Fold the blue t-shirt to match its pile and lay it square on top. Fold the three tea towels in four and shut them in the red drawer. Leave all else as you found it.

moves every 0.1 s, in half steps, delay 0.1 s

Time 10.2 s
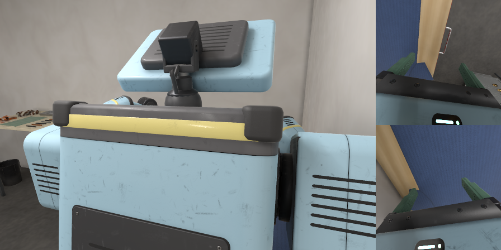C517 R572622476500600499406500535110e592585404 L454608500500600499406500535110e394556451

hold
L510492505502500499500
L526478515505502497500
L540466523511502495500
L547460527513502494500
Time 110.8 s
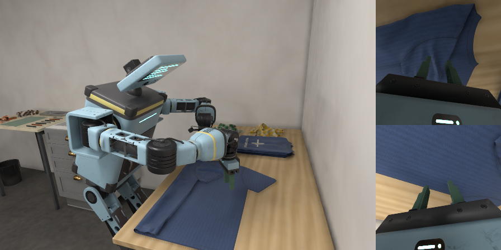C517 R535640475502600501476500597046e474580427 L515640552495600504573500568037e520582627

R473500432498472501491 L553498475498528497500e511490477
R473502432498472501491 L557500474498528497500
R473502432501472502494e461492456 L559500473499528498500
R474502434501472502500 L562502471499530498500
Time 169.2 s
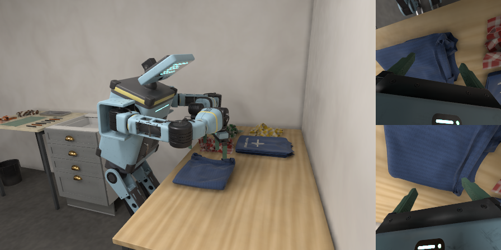C517 R535632540500600500479500598110e487579479 L507631573499600500577501564110e540579643

R475506475500472500500 L512504488500528500500
R475508478498472501500 L512506488500528500500
R473508479498470501500 L513506490500530500500
R473508479500470500500 L514506489500530500500e501494495
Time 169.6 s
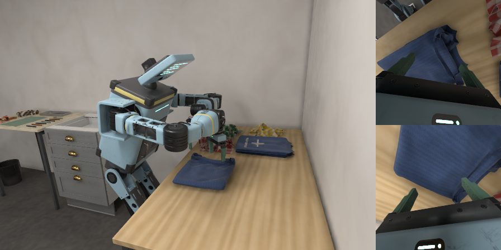C517 R529633534500600500455500589110e482581471 L510632570500600501590500543110e540579641

R470508478500468500500 L515508486500532500500
R468510478500466500500e478496471 L517508485500534500500
R466510479500464500500 L518510484500536500500
R464512480498464501500 L518510484500536500500
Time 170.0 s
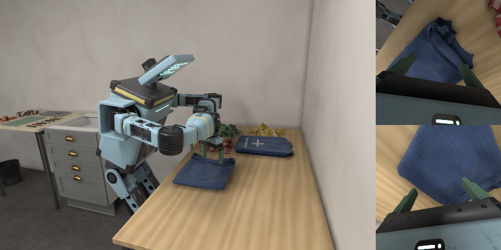C517 R523635530501600500436500577110e478581466 L513634567499600501598500522110e540579640

R465512481498464501500 L518512487500536500500
R467512480501466502500 L519514486499536498500
R468514482501468502500 L517514485499532498500
R469516484500470500500 L515514486500530500500
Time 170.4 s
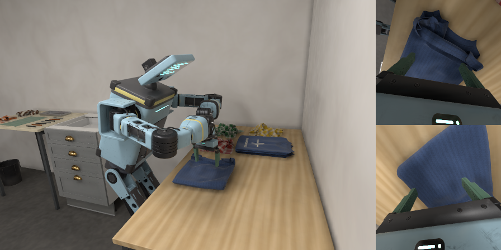C517 R515637525500600500418500557110e473581461 L517636564500600501600500494110e540580638

R473514486498474501500 L516514488500526500500
R477514489498478501500 L513514490500522500500
R483516492500482500500 L509516492500518500500
R488516496500488500500 L506516494500512500500
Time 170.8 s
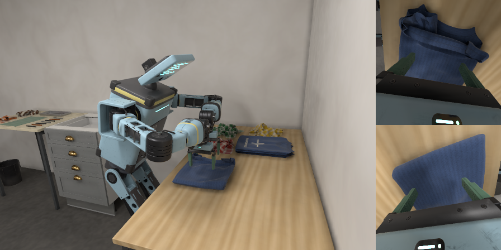C517 R509641522500600500408500538110e468583457 L520639561500600501596501474110e540581636

R493516497500494500500 L503516498500506500500
R499516498 L503518501
R500518500 L500518500
R500518500 L500518500e500502500
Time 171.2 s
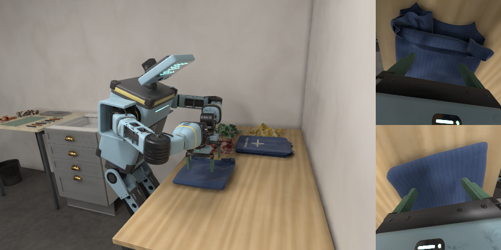C517 R507645522500600500406500533110e466585456 L521644560499600501595501468110e539584635

R500518500 L500518500
R500520500 L500520500
R500522500 L500522500
R500522500 L500522500
